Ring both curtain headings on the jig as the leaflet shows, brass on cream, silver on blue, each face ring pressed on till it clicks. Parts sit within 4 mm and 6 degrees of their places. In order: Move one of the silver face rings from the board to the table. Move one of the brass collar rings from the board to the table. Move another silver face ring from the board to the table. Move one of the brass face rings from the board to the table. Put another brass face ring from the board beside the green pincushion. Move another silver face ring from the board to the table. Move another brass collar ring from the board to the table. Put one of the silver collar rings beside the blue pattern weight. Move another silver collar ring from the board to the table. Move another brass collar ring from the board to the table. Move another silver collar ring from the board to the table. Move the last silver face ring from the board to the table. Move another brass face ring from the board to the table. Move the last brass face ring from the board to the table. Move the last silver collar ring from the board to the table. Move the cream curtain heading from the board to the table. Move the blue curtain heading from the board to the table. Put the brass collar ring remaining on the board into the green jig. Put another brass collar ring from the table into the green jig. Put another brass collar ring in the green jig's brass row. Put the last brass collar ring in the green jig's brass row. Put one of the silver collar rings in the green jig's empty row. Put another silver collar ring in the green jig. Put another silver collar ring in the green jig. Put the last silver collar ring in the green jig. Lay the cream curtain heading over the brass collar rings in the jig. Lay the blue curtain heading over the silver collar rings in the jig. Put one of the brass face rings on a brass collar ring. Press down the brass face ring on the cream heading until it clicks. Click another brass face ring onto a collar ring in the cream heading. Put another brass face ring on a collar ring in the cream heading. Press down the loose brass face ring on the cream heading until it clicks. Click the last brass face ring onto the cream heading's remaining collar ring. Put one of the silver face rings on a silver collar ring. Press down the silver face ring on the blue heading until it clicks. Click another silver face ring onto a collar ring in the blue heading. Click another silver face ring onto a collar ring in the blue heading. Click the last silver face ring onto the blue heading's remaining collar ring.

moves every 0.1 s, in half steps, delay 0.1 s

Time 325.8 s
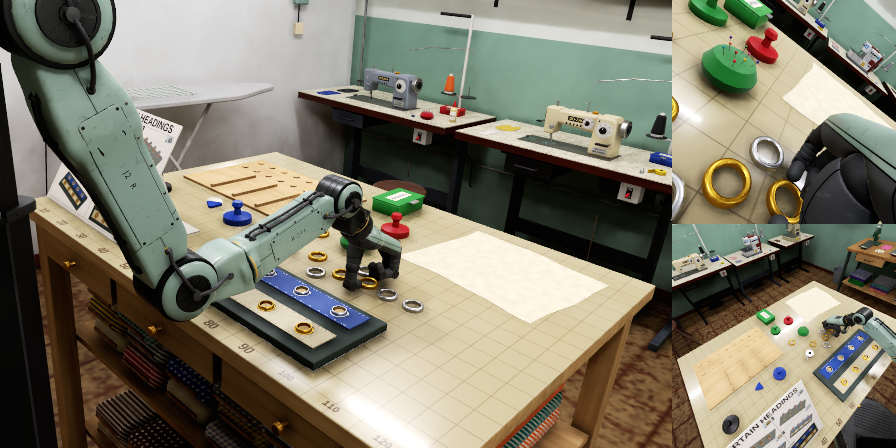C522 R528651537501600500574499567023t522527628i523585629m508552587r486548577e448611454

Rm500500496r500500496
Rm500500496r500500497
Rm500500496r500500497
Rm500500496r500501497
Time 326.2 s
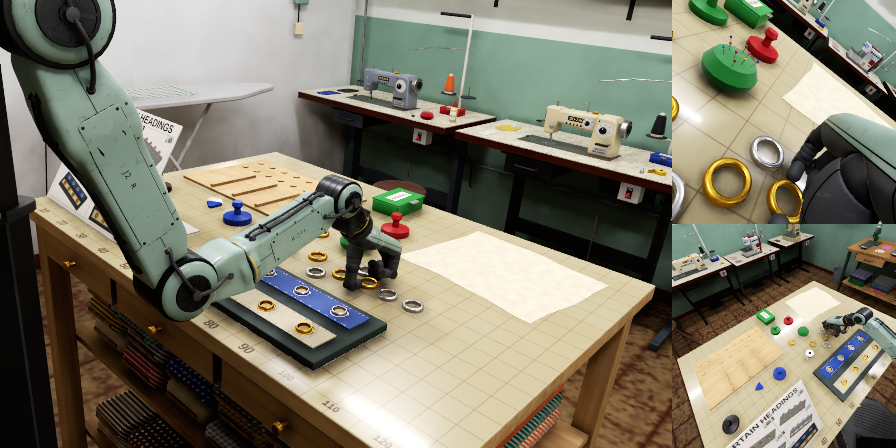C522 R528651537501600500574499567022t522527628i523585629m508552582r486548573e448611454

R500496500
R500464500m500501497r500501497
R497426500t500502499i500497500r500501498
R481408499500498500500t500503499
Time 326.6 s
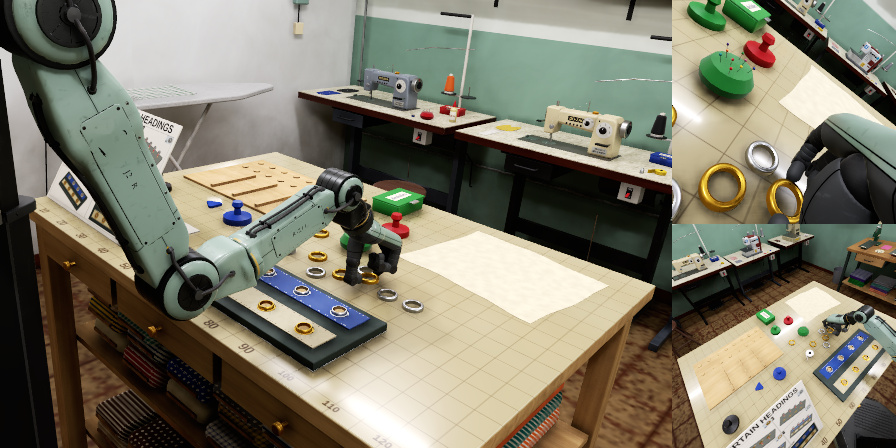C522 R527643537501600500574499567023t522527629i522585630m508553579r486550570e449611455

R461410496500494500500i500496499r500501499
R429438495499490502500
R403472494499486502500t500504499
R391492493499482502500
